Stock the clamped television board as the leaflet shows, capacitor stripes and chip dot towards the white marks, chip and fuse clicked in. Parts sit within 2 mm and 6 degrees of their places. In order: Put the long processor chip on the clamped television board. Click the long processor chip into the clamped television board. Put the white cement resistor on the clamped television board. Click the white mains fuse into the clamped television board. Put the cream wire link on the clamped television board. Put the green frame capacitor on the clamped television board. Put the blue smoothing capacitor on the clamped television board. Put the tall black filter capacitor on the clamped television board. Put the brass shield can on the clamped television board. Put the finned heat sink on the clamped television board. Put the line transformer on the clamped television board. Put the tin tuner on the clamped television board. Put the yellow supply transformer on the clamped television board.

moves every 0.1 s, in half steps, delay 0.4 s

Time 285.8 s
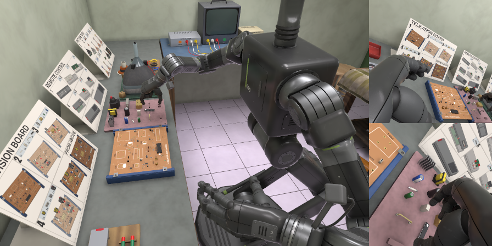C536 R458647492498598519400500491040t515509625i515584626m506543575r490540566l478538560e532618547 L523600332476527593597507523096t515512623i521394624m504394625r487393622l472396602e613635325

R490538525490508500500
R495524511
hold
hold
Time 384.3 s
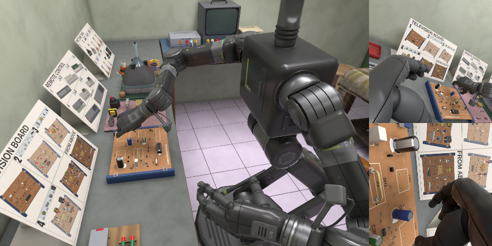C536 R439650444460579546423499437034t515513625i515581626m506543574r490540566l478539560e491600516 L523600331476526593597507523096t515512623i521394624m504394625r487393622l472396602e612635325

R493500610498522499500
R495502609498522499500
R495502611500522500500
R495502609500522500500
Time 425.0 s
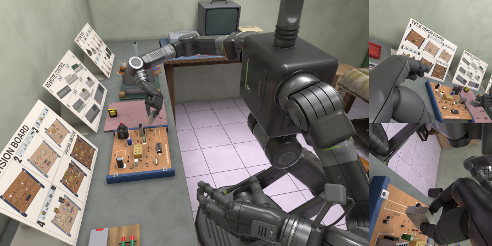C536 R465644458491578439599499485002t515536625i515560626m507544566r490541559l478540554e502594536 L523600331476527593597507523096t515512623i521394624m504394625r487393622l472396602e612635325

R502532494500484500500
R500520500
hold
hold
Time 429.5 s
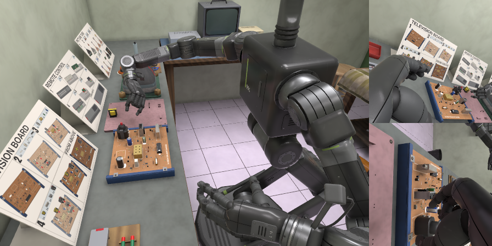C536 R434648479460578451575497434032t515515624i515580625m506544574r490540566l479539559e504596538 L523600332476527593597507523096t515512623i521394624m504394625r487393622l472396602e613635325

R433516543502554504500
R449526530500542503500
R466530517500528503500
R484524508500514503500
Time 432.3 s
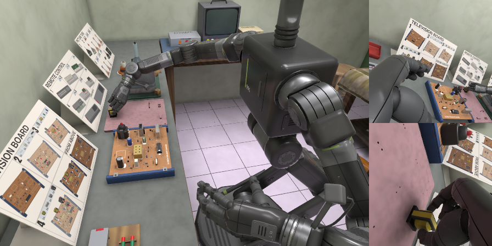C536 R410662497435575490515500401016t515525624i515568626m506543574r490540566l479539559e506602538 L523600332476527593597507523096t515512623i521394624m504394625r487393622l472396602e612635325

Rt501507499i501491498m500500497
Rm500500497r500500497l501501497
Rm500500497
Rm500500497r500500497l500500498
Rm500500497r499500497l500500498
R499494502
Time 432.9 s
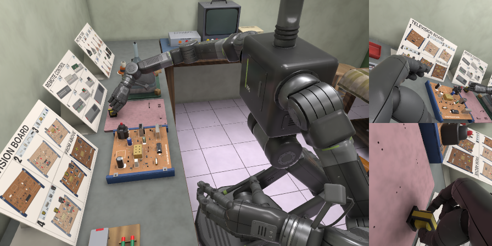C536 R410662497435575490515500401015t515526624i515566625m506544570r491540562l479540556e506602538 L523600332476527593597507523096t515512623i521394624m504394625r487393622l472396602e612635325

R499482502m500500497r500501498l500501498
R500462500500502500500e504474512
R501442498500506500500e507462522
R502422490500514500500t499508498m500501499r499501499e512452528
R507410480500520500500
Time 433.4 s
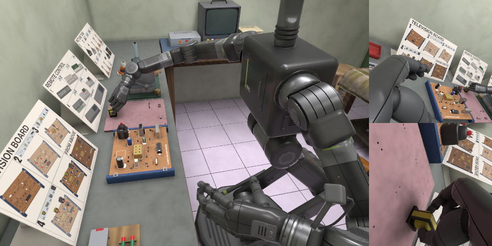C536 R409662498435576490515500401015t515525625i515566625m506544567r490540559l479540553e506601538 L523600332476527593597507523096t515512623i521394624m504394625r487393622l472396602e612635325

R510404465500526500500
R515426454500528500500e511438520
R517446444500530500500
R519460442498530499500
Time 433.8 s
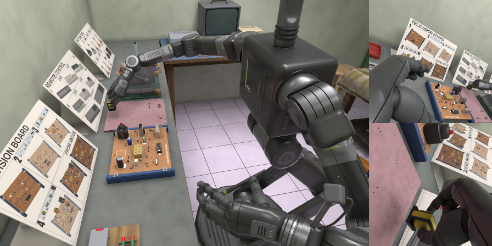C536 R410647496435575496506500400015t515525624i515566625m506544564r490541558l479541552e509592543 L523599332476527593597507523096t515512623i521394624m504394625r487393622l472396602e612635325

R519476442498530499500
R519490442498528499500
R519496442500528500500e479502481
R518496439500532500500
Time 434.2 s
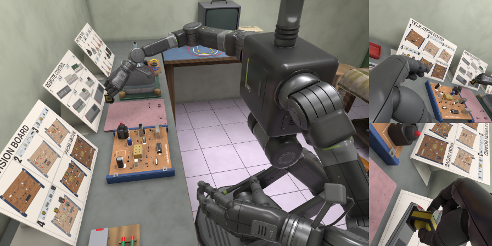C536 R413635486435575510486501401015t515525624i515566625m506545564r490541558l478541552e509580545 L523600332476527593597507523096t515512623i521394624m504394625r487393622l472396602e613635325

R521498424500542500500
R527500406500550500500
R530496391500556500500
R532496385500560500500e419522379
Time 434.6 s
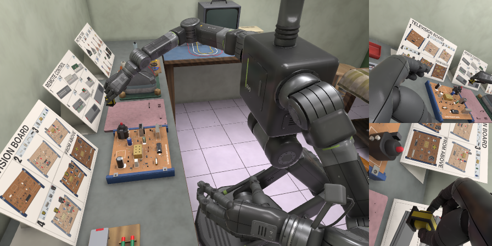C536 R417634475439576523467501406015t515525624i515566625m506545564r490541558l478541552e506579542 L523599332476527593597507523096t515512623i521394624m504394625r487393622l472396602e613635325

R531498383502560501500e420516356
R533500384502560501500e432518340
R532504388502560501500e450518331
R533516391501560498500e468520323
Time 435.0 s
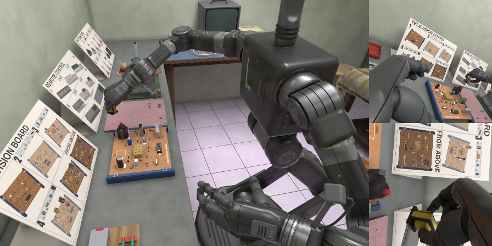C536 R423633455451576543435501424015t514525624i515566625m506545564r490541558l478541552e493585525 L523600331476527593597507523096t515512623i521394624m504394625r487393622l472396602e613635325

R529538406503552500500
R524562424503544500500
R515576454502532501500
R506572477500522500500
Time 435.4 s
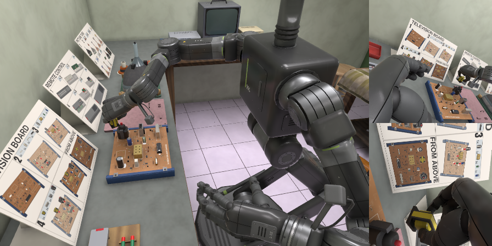C536 R430635433472576559410500457015t514525624i515566625m506545564r490541558l478541552e482589492 L523600331476527593597507523096t515512623i521394624m504394625r487393622l472396602e613635325

R503562492500514500500
R501546498499508502500
R502524501499504502500
hold
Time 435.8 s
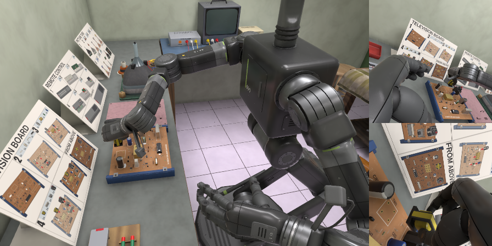C536 R434648422488575565402501480015t514525624i515566625m506545564r490541558l478541552e484598471 L523600331476526593597507523096t515512623i521394624m504394625r487393622l472396602e612635325

R500498500
hold
hold
hold
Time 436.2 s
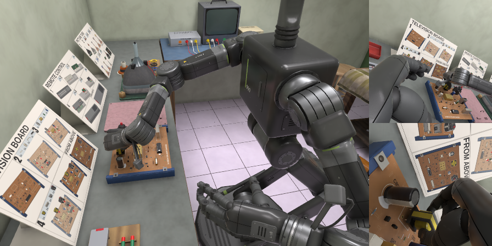C536 R435655421490575565401500485015t514525624i515566625m506545564r490541558l478541552e485601468 L523600331476527593597507523096t515512623i521394624m504394625r487393622l472396602e613635325

R500498503
R499498504
hold
R500498503
hold
Rt501508498r500501500l500501500
hold
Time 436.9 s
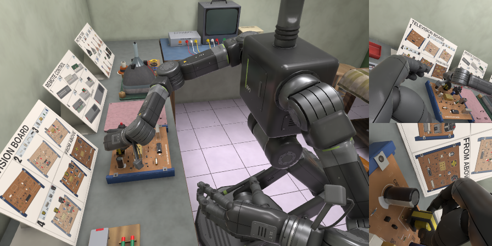C536 R435655421490575565401500484015t514525624i515566625m506545564r490541558l478541552e485601468 L523600331476527593597507523096t515512623i521394624m504394625r487393622l472396602e613635325

R500498500
R501498496502502501500
R500498493502504501500
R501500496
R500502500
R500506503
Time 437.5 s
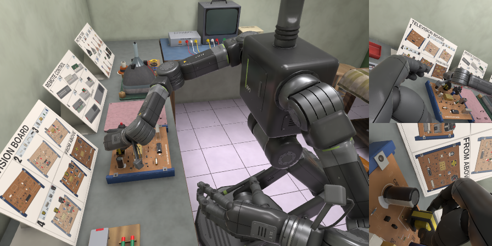C536 R434655421490575566401500485015t515525624i515566625m506545564r490542558l478542552e485601468 L523600331476527593597507523096t515512623i521394624m504394625r487393622l472396602e613635325

R500508503
R499508502
R500506500
hold
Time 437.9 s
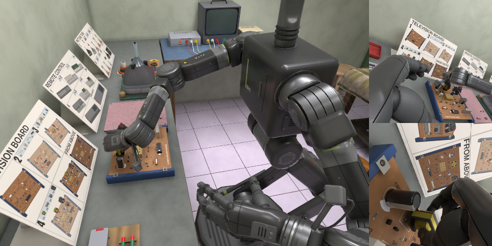C536 R435655420491574566401500486015t515525624i515566625m506545564r490542558l478542552e486602466 L523600331476526593597507523096t515512623i521394624m504394625r487393622l472396602e613635325

hold
hold
R500498503t500504499i500496499
R500496503t500501500i500499500
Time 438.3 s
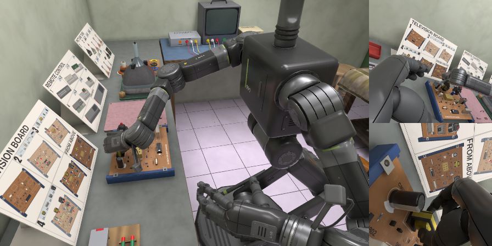C536 R434657420491574566401500486015t515525624i515566625m506545564r490542558l478542552e486603466 L523600331476527593597507523096t515512623i521394624m504394625r487393622l472396602e613635325

Rt500499500i500501500
R500496503t500498500i500502500
Rt500498500i500502500
R500496500t500497500i500503500
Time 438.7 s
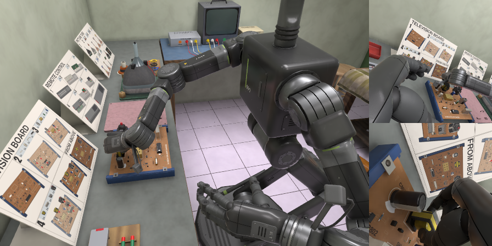C536 R434657420491574566401500486016t515525624i515566625m506545564r490542558l478542552e486603466 L523600331476527593597507523096t515512623i521394624m504394625r487393622l472396602e613635325

R500494500i500504500m500500502r500499502l500499501
R502490501m500499505r500498503l500500503
R500480503m500500506r500498504l501498505
R501470506m500500506r500498504l500499503e492478504
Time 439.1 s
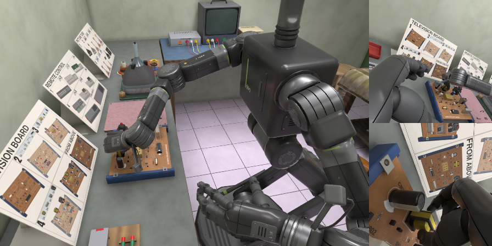C536 R434656420491574566401500486019t515523624i515569626m506545564r490542558l478542552e486602466 L523600331476527593597507523096t515512623i521394624m504394625r487393622l472396602e613635325

R513460516500494500500m500500505l500500502
R527456534497488500500r500500502l500500502
R546458557494480498500r500500502
R560460571492474497500m500500501
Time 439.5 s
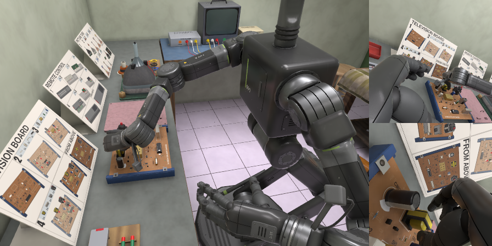C536 R435653420491574566401500486022t515521624i515572626m506544570r490540562l478540557e485600467 L523600331476526593597507523096t515512623i521394624m504394625r487393622l472396602e613635325

R569464583491470496500m500500501r500500502
R572464585491470496500r500501501l501499501e512480633
R574466586491470496500r500501501e523476631
R574466586492470494500e534474629
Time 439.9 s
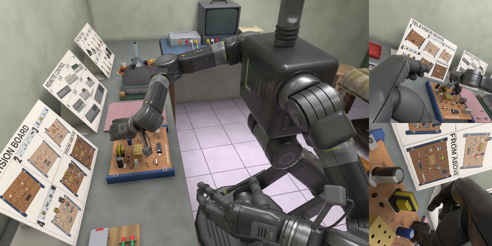C536 R443645430483577562404500473022t515521624i515573626m506544573r490539565l478540558e483596485 L523600331476526593597507523096t515512623i521394624m504394625r487393622l472396602e613635325

R571470584493470493500e546476625
R564470576493472493500e555476617
R553474567495476494500e556476601
R543480554495482497500
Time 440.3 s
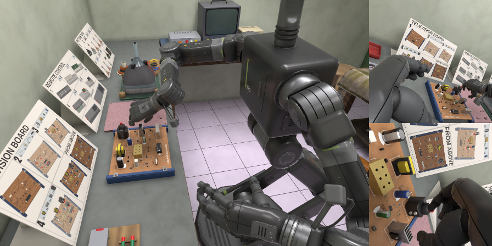C536 R457638446472581551412499453022t515521624i515573626m506544574r490540566l479539559e487592512 L523600331476526593597507523096t515512623i521394624m504394625r487393622l472396602e612635325

R526488533497490498500
hold
R500500500500498497500
hold
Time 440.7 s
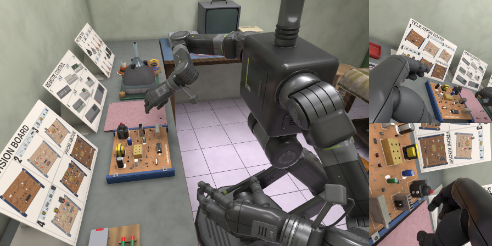C536 R468633459466584543421500439022t515521624i515573626m506544574r490540566l479539559e498588532 L523600331476526593597507523096t515512623i521394624m504394625r487393622l472396602e613635325

hold
hold
hold
hold
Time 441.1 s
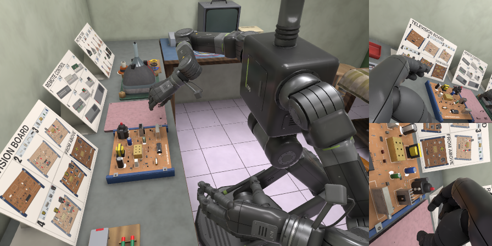C536 R470633460466585541423500437022t515521624i515573626m506544574r490540566l479539559e500587535 L523600331476526593597507523096t515512623i521394624m504394625r487393622l472396602e613635325

R496502502
hold
hold
hold
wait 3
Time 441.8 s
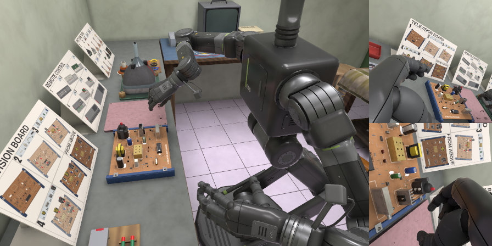C536 R469633461466585541422500437022t515521624i515573626m506544574r490540566l479539559e500587535 L523600331476527593597507523096t515512623i521394624m504394625r487393622l472396602e613635325

hold
hold
hold
hold
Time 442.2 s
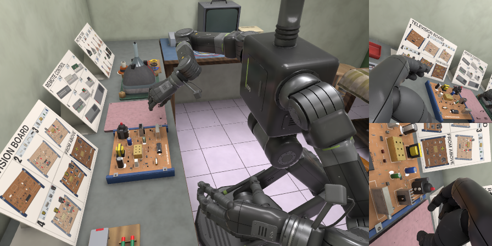C536 R469633461466585541422500437022t515521624i515573626m506544574r490540566l479539559e500587535 L523600331476527593597507523096t515512623i521394624m504394625r487393622l472396602e613635325

hold
hold
hold
hold
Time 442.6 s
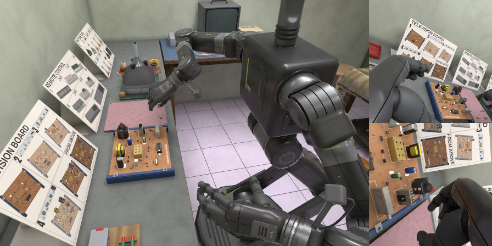C536 R469633461466585541422500437022t515521624i515573626m506544574r490540566l479539559e500587535 L523600331476527593597507523096t515512623i521394624m504394625r487393622l472396602e613635325

done
